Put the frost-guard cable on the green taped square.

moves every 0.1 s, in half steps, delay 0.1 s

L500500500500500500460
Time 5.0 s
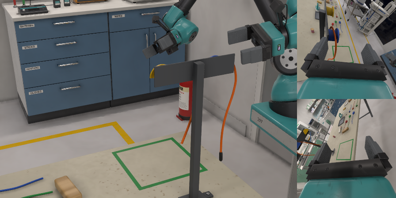C524 R503609602432516428445553564094 L554576495403520490485478596094

L510502502498496496460
L526504507494492492460
L538504508491486487460
L547506507489480479463
L543510505491478469500
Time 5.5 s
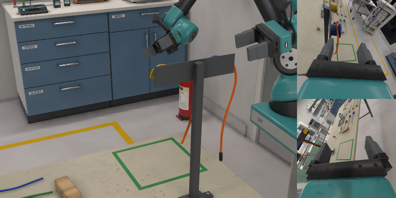C524 R502609602432516428445553564094 L561577497407528478473486595056

L530512500494478463500
L516512496500478457500
L503512492507480452500
L490510489513484451500
L479508486518490452500
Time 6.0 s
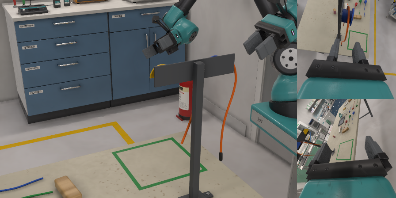C524 R503609602432516428445553564094 L565580495431562464453499588037

L475506486518494461500
L479504490514496475500
L488502495508498489500
L495500498503500496500
hold
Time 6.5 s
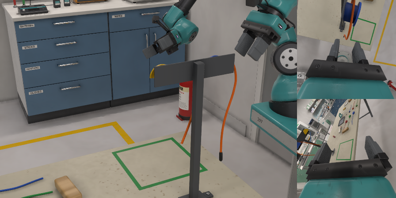C524 R502609602432516428445553564094 L560581493446579469450500587037

L500500500
hold
L499504498
L489518492
L478532489
L475538486502500499500
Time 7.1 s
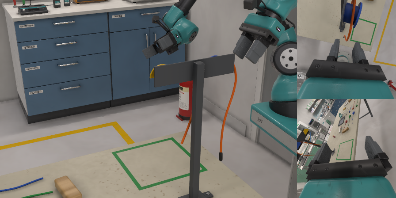C524 R503609602432516428445553564094 L558585492446579469451500587037

L475538486
L481528490
L487518493
hold
hold
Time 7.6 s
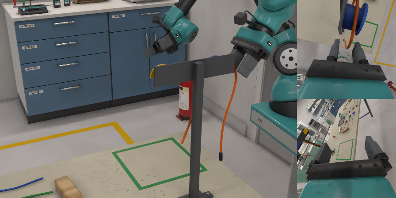C524 R502609602432516428445553564094 L554591489447579470451500587037

hold
hold
L500500500500500500463
hold
hold
hold
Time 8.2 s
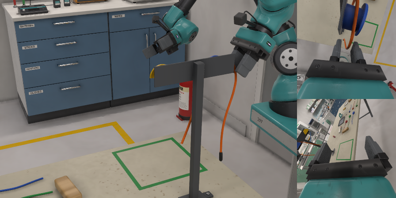C524 R503609602432516428445553564094 L554591489447579470451500587019

hold
hold
hold
hold
L500496500
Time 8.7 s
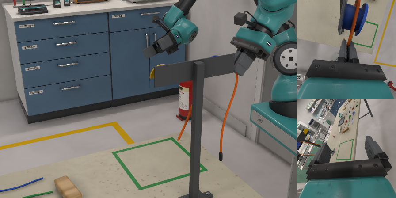C524 R503609602432516428445553564094 L554591489447579470451500587005

L501478502503500494500
L499460507505500488500
L486454525507500487500
L472462546506500490500
L453486561501504493500
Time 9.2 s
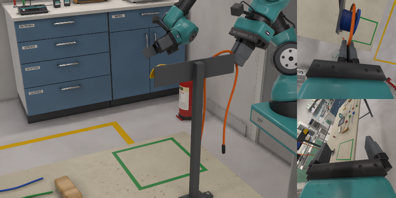C524 R502609602432516428445553564094 L552583493453584473451500587005

L437508566498510496500
L425528559497516495500
L423536551499520494500
L418544547498522492500
L417544545496522493500
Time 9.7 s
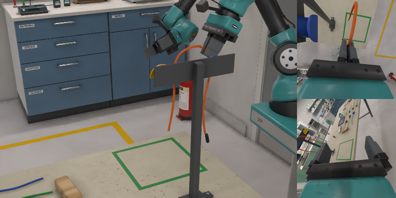C524 R503609602432516428445553564094 L534588509455587478462504592005

L417546545496522493500
L417544545496524493500
L418544542496524493500
L420542541496522493500
L433536537497518495500
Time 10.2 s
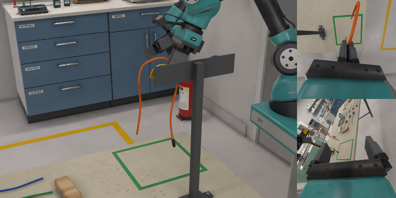C524 R502609602432516428445553564094 L511600521458589484483510598005

L448528529498514496500
L466518517499510498500
L480510510
L493502504500502500500
hold
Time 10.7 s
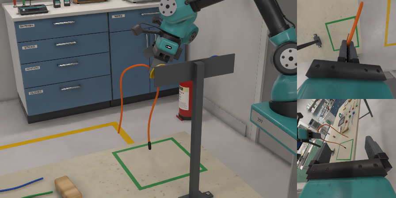C524 R502609602432516428445553564094 L501606527460590486493512599005

hold
hold
hold
L500500500
hold
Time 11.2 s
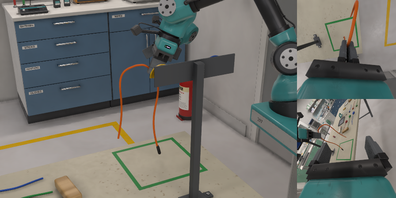C524 R502609602432516428445553564094 L501606527460591487493512599005

L500504500500498500500
L502516504505492502500
L504530507508484503500
L507540510513476503500
L510548511515470503500
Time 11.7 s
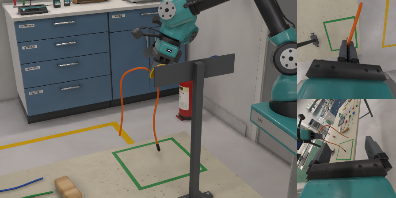C524 R502609602432516428445553564094 L501610528460591487485507599005

L511550508516468505500
L511548508518468504500
L512544505517468502500
L513542504517468502500
L514536502515468503500
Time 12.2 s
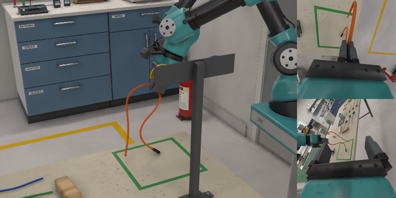C524 R503609602432516428445553564094 L504623530460591489456491589005

L518530495515468503500
L520524492517466502500
L524522485516468505500
L528526481513468504500
L535532473513468504500
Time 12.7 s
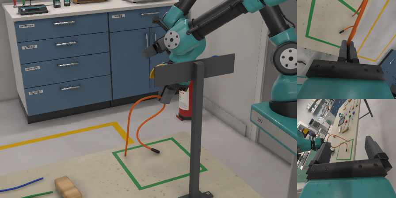C524 R503609602432516428445553564094 L510631528459591491432477570005

L542538465509468504500
L545544461506472503500
L544550464505476504500
L541554470502482504500
L536558482503486501500
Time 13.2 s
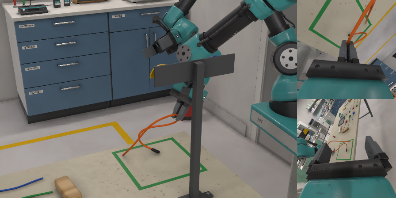C524 R503609602432516428445553564094 L521643518458590487418469548005

L528560490503488501500
L524560494504492500500
L522560500504494498500
L519558502504494498500
L516558505504496500500
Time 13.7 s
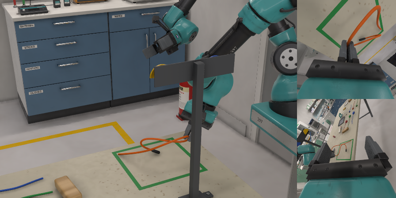C524 R503609602432516428445553564094 L528659516459590487414467539005

L514556506504496500500
L512546505504496498500
L509532504504498498500
L504520503
hold
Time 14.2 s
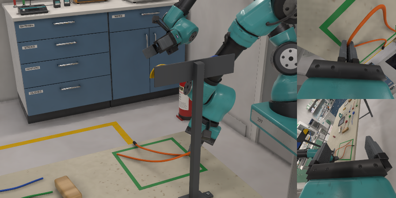C524 R503609602432516428445553564094 L531671518460591489413466536005

L501502502
hold
hold
hold
hold
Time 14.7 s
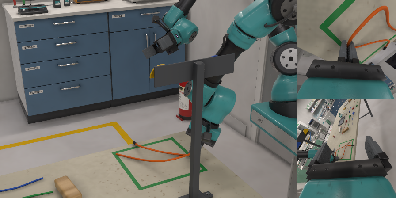C524 R503609602432516428445553564094 L532672518460591489413466536005

L496496488493502499500
L491490478485504501500
L485486467477506503500
L482482462471508501500
L481480458469508500500
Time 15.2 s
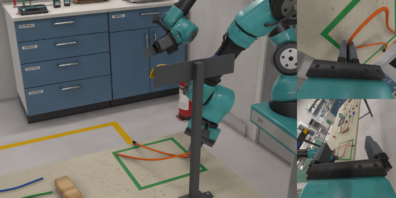C524 R503609602432516428445553564094 L529669512459589479415471543005

L482482462468508499500
L495496478474500489500
L511508499483492480500
L522516516489488474500
L524520524494486471500
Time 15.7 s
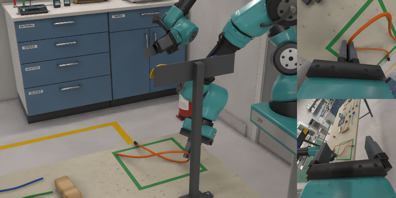C524 R503609602432516428445553564094 L529668507468586460413490548005

L521518523498486474500
L518514518499488480500
L513510511501492488500
L505506506501496493500
L502504504
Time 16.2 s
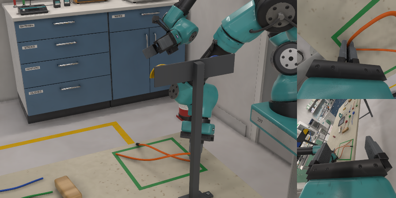C524 R503609602432516428445553564094 L533671512488589456408507539005

hold
L500502500
hold
L500498500500500500531
L502488504
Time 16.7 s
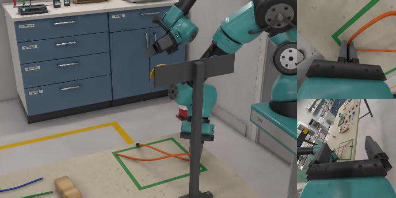C524 R503609602432516428445553564094 L533672512489589456408508539005

L501474506
L497450513500498500500
L491434522500496500500
L466444535501486502500
L439464543502476504500
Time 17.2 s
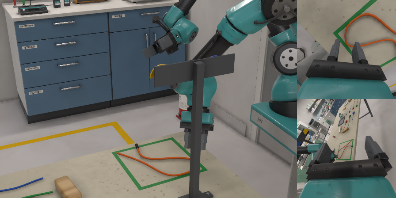C524 R503609602432516428445553564094 L532660516490589456407508536036

L419484548502468504500
L412496548502466504500
L410504549502464504500
L410502549503464505500
L409502551503466505500
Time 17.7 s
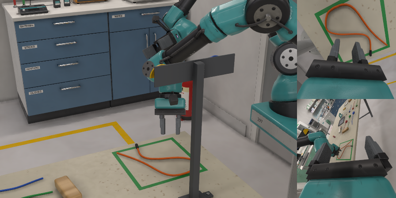C524 R503609602432516428445553564094 L510657529501590456400504506036

L412502548501468506500
L425504541500472504500
L438504532502476504500
L459502521502484504500
L477502512499492503500
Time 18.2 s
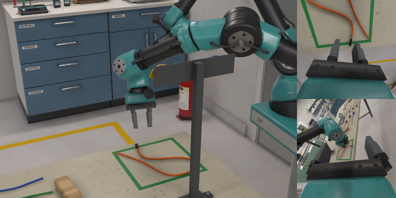C524 R502609602432516428445553564094 L490657540510591459402501480036

L491500505
hold
L500500500
hold
L499504498500500500489
L500516491503498501500
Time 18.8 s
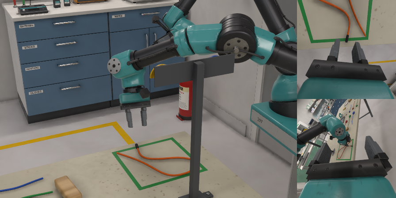C524 R502609602432516428445553564094 L488658541509590459402500478036

L498532483
L500546478504500500500
L499552476505500502500
L499548476505500502500
L501542479505500502500
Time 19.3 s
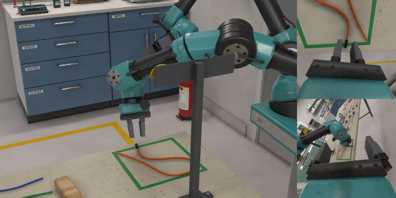C524 R503609602432516428445553564094 L488668536509592462403500477025

L501530484
L500516491
L500508496
L499502498
hold
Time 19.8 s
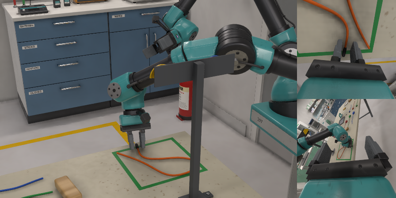C524 R503609602432516428445553564094 L488674533508593464403500477025

hold
L500500500500500500475
hold
hold
hold
hold
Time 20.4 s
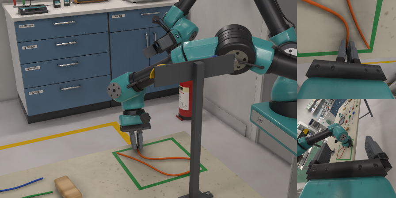C524 R503609602432516428445553564094 L488674533508593464403500477008

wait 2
L499498494500494500500
L498496488500488500500
L495496482500482500500
L494498480500480500500
L495502482500482500500
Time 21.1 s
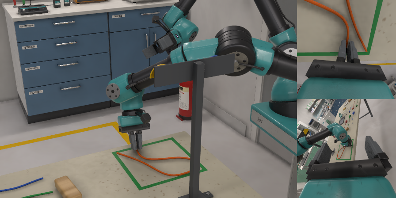C524 R503609602432516428445553564094 L487673530512593465405500467008

L497502486500486500500
L497502490500490500500
L499502494500494500500
hold
hold
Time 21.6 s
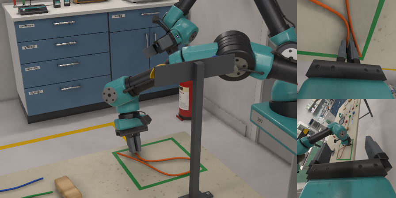C524 R503609602432516428445553564094 L487674527516593466409500458008

hold
L498488501500500500534
L497476504
L501454506
L508438507499498498500
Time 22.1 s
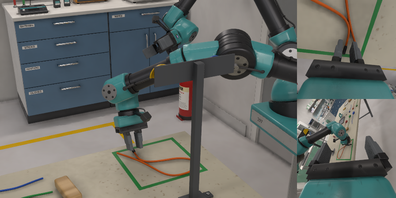C524 R502609602432516428445553564094 L486668528515593466409500458031

L524426503
L542428499
L560434494
L567444490
L562454488
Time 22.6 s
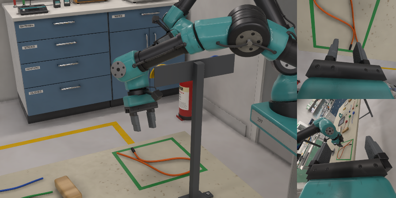C524 R503609602432516428445553564094 L498650527516593466410500457042

L547466491
L531478495
L519488497
hold
hold
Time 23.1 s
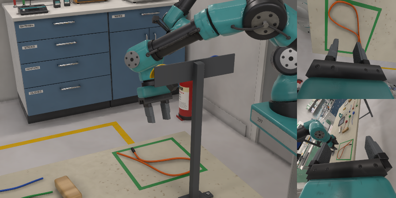C524 R503609602432516428445553564094 L506645526516593466410500457042

hold
L500500500
hold
hold
hold
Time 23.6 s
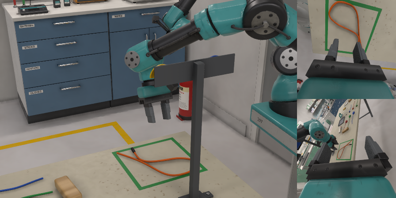C524 R503609602432516428445553564094 L506645526516593466410500457042

hold
hold
hold
hold
hold
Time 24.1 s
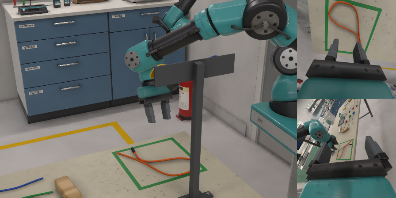C524 R503609602432516428445553564094 L506645526516593466410500457042

done
